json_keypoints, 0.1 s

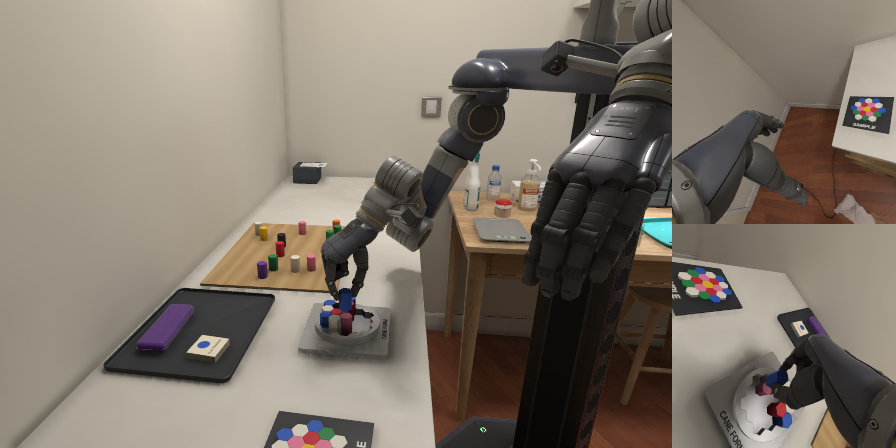R 481 -183 108, 0 -1 -100, 95 -30 0, 9, tips 16 30 124, 16 62 125, 7 45 62, -10 43 56, -22 42 51. L 559 240 352, 0 0 -100, -100 0 0, 96, tips 15 12 123, 21 -106 124, 4 -106 125, -13 -107 122, -28 -104 102. Base. Camera 957 401 522, -58 -74 -34, -79 62 -1
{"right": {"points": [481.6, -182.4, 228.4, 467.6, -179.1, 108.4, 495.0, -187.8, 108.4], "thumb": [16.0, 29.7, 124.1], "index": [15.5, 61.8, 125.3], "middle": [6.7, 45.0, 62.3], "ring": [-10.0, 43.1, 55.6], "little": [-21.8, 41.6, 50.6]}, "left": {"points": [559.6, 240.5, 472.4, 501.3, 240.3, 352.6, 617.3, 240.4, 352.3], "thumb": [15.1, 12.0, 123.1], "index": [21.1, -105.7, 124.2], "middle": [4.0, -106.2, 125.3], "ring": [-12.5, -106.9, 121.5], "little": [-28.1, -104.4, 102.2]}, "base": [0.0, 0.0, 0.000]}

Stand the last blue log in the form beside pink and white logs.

{"right": {"points": [488.1, -173.4, 219.6, 478.9, -170.8, 99.6, 498.1, -176.4, 99.6], "thumb": [17.2, 40.6, 121.2], "index": [17.4, 50.8, 122.1], "middle": [6.7, 45.0, 62.2], "ring": [-10.2, 43.4, 55.4], "little": [-21.4, 41.6, 50.5]}, "left": {"points": [559.2, 240.5, 472.5, 501.0, 240.4, 352.6, 617.0, 240.4, 352.4]}, "base": [0.0, 0.1, 0.000]}
